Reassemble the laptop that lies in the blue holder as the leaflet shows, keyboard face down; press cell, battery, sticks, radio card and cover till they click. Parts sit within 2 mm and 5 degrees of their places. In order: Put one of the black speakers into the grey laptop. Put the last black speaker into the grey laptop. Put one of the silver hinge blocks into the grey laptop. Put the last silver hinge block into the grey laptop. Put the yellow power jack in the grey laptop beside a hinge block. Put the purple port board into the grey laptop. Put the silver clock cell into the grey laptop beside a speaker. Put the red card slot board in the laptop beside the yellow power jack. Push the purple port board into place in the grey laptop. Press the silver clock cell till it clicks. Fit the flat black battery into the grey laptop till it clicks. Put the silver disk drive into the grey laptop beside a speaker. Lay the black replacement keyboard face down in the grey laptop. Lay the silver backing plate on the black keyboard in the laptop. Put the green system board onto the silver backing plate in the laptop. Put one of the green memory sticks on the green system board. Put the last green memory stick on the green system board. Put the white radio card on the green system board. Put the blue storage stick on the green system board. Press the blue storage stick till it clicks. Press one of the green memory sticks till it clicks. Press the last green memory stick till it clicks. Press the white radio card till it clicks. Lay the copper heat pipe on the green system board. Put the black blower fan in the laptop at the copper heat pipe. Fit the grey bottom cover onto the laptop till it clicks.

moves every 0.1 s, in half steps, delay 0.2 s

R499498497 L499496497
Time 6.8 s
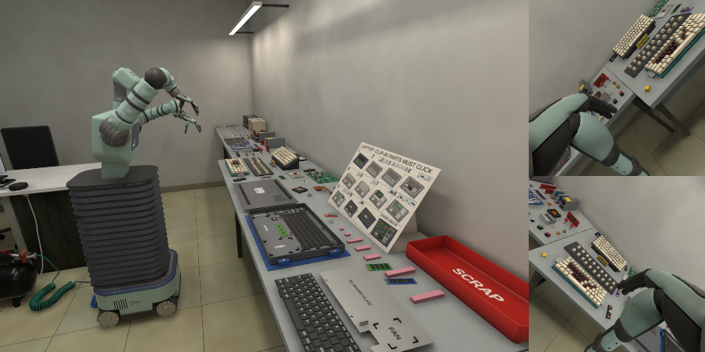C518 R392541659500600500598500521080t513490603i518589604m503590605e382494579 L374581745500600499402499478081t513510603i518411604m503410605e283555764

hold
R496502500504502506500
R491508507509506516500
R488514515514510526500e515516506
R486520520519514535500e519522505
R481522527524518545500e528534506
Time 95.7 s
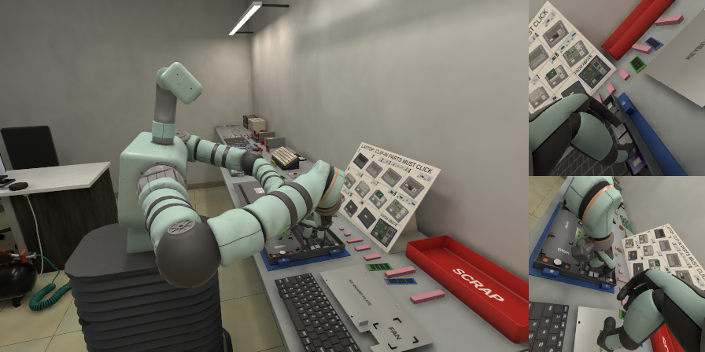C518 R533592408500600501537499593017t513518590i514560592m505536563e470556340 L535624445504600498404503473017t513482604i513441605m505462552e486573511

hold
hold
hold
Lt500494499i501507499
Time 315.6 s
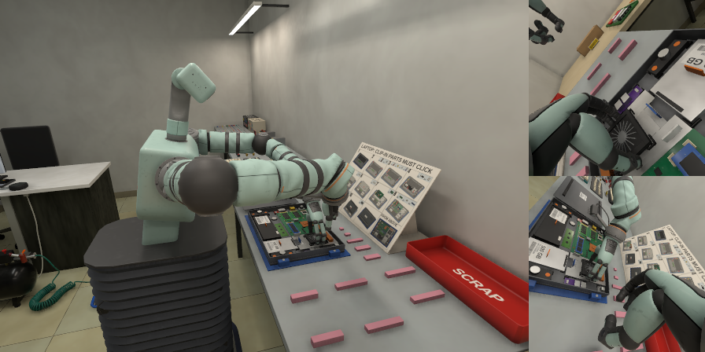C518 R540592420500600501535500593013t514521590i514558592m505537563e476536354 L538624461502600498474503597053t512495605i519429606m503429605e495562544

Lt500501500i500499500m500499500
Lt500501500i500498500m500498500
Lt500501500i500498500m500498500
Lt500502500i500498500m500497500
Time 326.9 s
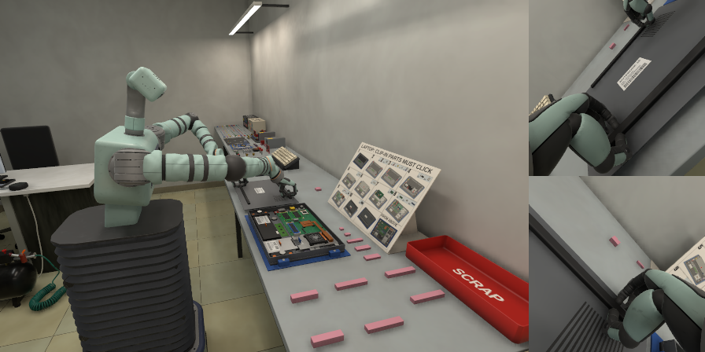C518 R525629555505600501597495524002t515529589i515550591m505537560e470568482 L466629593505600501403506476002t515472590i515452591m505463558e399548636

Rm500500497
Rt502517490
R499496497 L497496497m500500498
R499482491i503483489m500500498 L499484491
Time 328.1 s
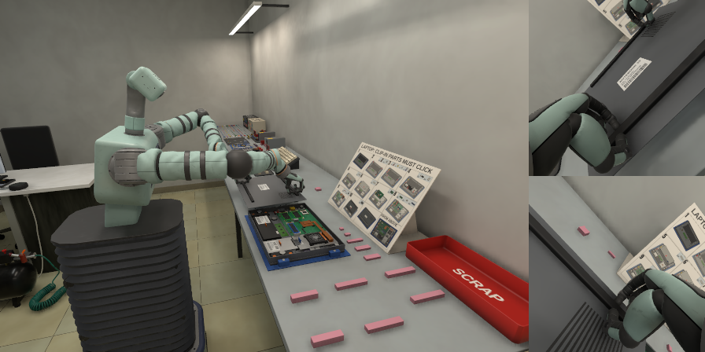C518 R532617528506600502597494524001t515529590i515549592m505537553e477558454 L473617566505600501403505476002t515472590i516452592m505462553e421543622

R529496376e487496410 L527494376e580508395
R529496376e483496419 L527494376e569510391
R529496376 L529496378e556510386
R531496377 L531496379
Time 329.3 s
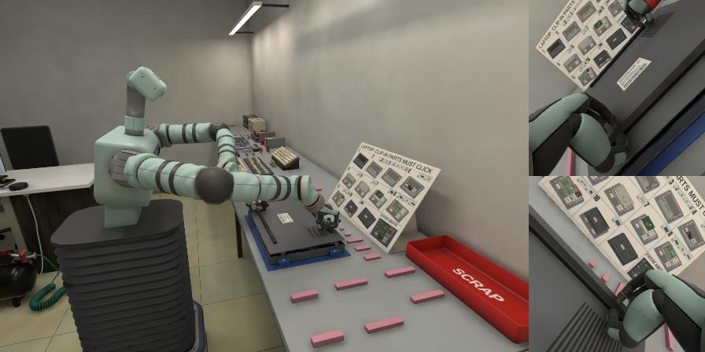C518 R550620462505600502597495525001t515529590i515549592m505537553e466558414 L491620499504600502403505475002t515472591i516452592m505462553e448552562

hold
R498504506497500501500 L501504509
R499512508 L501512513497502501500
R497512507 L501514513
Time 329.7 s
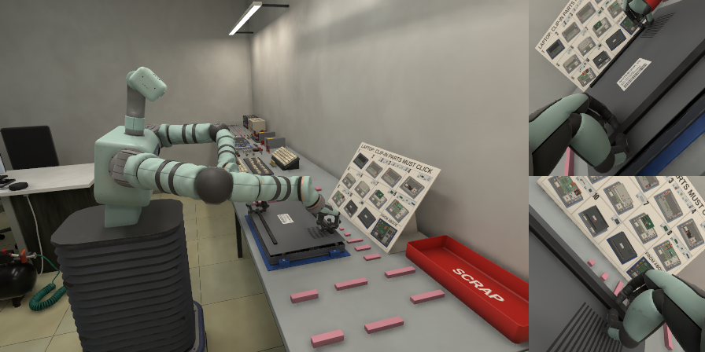C518 R550621462505600501597495524002t515529590i515549592m505537553e466558414 L491620499505600501403505476002t515472591i516452592m505462553e448552562

R497508503 L499510508
R497502503
L499498504
hold
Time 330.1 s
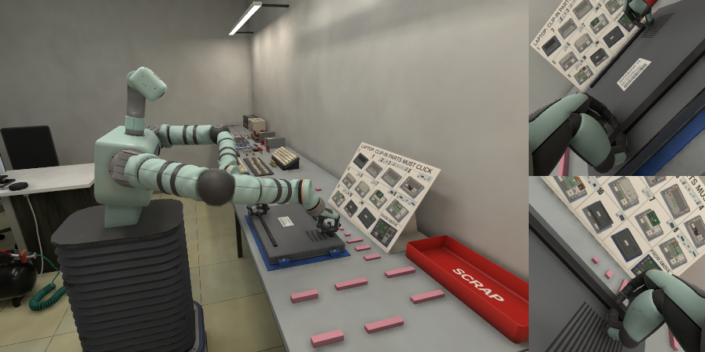C518 R550624463505600501597495525002t515529590i515549592m505537553e467560415 L491624500504600500403504476002t515472590i516452592m505462553e449554563

hold
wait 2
R497502503 L499502504
R497506503 L499508504
R497512503 L499510504
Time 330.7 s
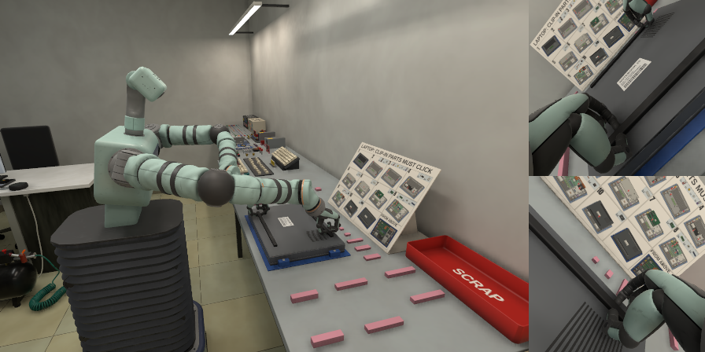C518 R550624463505600501597495525002t515529590i515549592m505537553e467560415 L491624500504600500403504476002t515472590i516452592m505462553e449555563

R499516504 L499514504
L499516504
L499512504
R499504504 L499502504
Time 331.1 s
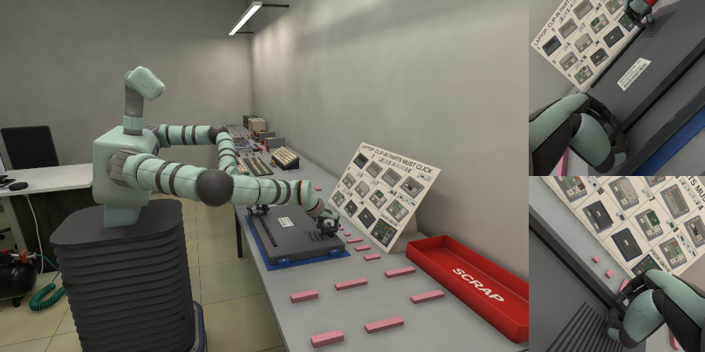C518 R550624463505600501597495524002t515529590i515549591m505537553e467561416 L491624500505600500403505476003t515472590i516452592m505462553e448555563

R499494504 L499494504
R499492504 L499492504
hold
hold
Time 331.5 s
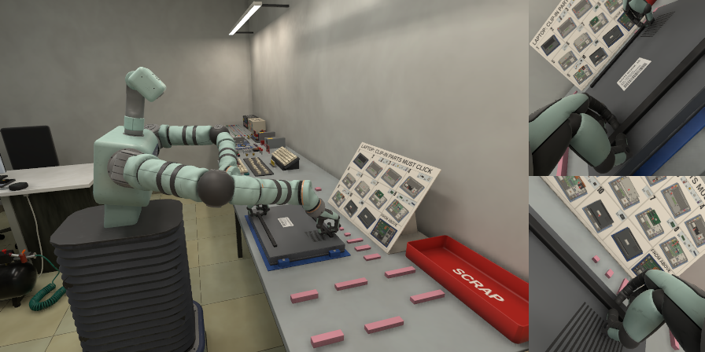C518 R550624463504600501597496524002t515528590i515548591m505537553e467560415 L491624500504600500403504476003t515473590i516453592m505462553e449555563

R497494503t502514492i503488492m500501499 Lt502486492i503514491
Rt500505498i501496498m500501500 Lt501495498i501505498
Rt500499500i500501500m500499500 Lt500501500i500499500
Rt500498500m500499501 Lt500501500i500498500
Rt500498500i500502500 Lt500502500i500497500
R497496503t500498500i499503500 Lt500502499
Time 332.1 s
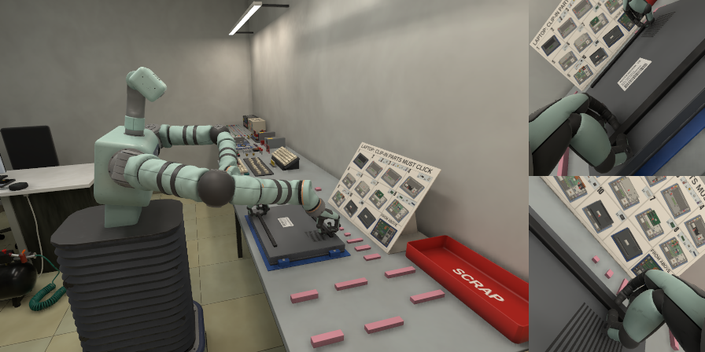C518 R550624463505600501597495525003t515528590i515549592m505538553e467560415 L491624501504600500403504476003t515473591i516452592m505462553e448555563

Rt500494501i499507500m500500501 Lt499505499i499493499m500500501
Rt500493500i499508500m500500504 Lt499508500i499491499m500501505
Rt499496500m500500505 Lt499504500m500500505
Rm500500505 Li499496500m500500505
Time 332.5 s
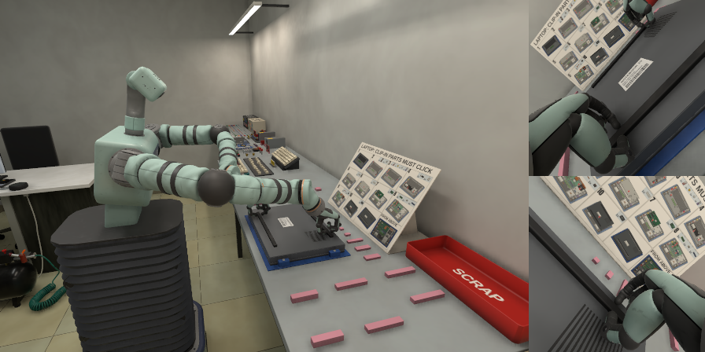C518 R550624463505600501597495525008t515524591i515553592m505537554e467560415 L491624501504600500403504476009t515477590i515448592m505462553e449554563

R496492500m500500505 L497494501m500500505
R494476498e502488501 L495478502t500499500
R491456495e498474495 L490456505
R482434485 L474434512
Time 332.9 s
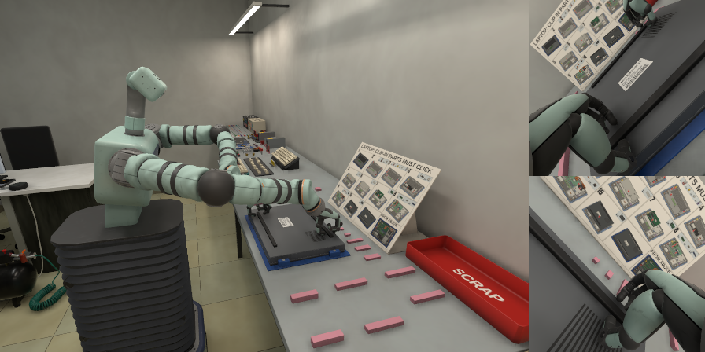C518 R550624463505600501597495525015t514520591i514559592m505536560e467560415 L491624501504600500403504476016t514481590i514441592m505463560e449554563

R474418473 L462420516
R469414469 L457416518
R471420470 L459420517
R477436476 L469436514
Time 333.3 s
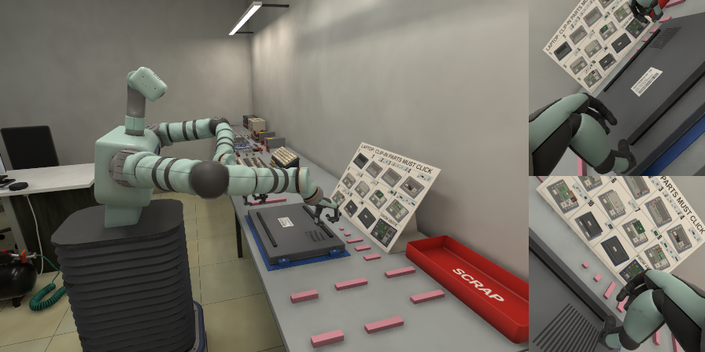C518 R547611459505600501597495524015t514520591i514559592m505537562e464552409 L487611503505600500403504476016t514480590i514441592m505463562e448544567

R484456485 L479456511
R492476493 L489476507
L495492502
hold
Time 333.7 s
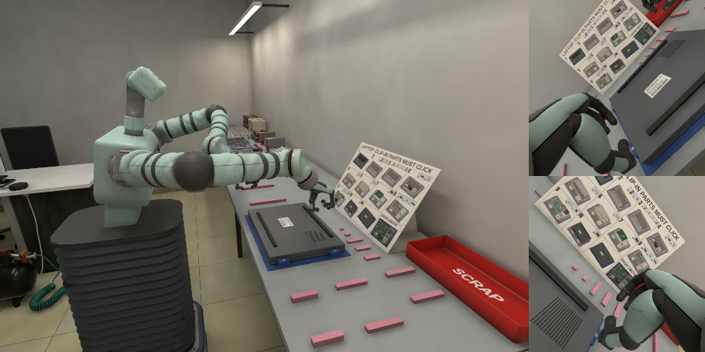C518 R542597453505600501597495525015t514520591i514559592m505537562e458545404 L480597505505600500403505476016t514480590i514441592m505463562e445533571

hold
hold
hold
R497496503 L497496503
R496496505 L496496505
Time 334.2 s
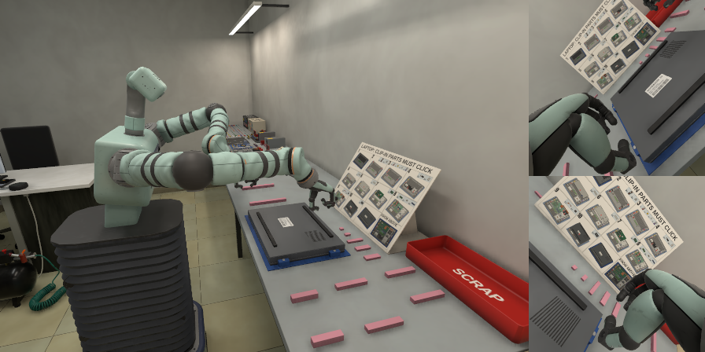C518 R542596453505600501597495525015t514520591i514559592m505537562e458545403 L480596506504600500403504476016t514480590i514441592m505463562e445532571

hold
hold
hold
hold
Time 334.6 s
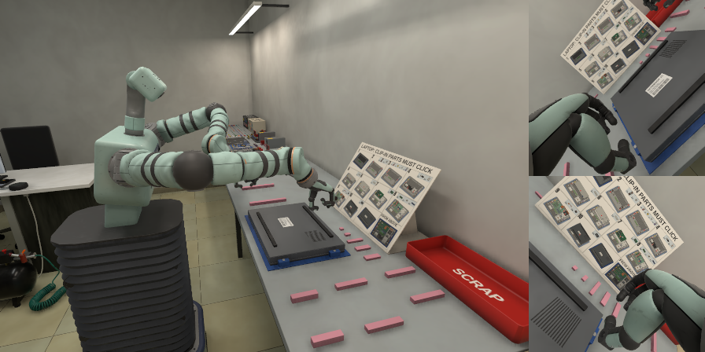C518 R542596454505600501597495525015t514520591i514559592m505537562e458545403 L479596506504600500403504476016t514480590i514441592m505463562e445532572

hold
hold
hold
hold
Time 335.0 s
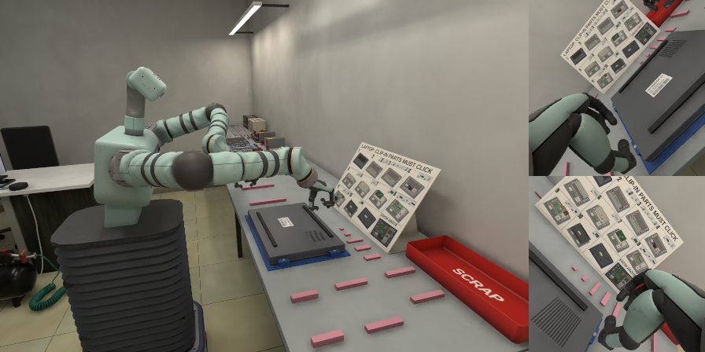C518 R542596454505600501597495525015t514520591i514559592m505537562e458545403 L479596506504600500403504476016t514480590i514441592m505463562e445532572

hold
hold
hold
hold
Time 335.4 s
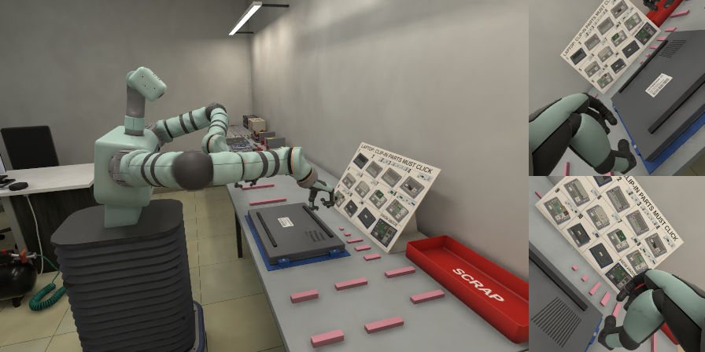C518 R542596454505600501597495525015t514520591i514559592m505537562e458545403 L479596506504600500403504476016t514480590i514441592m505463562e445532572

done
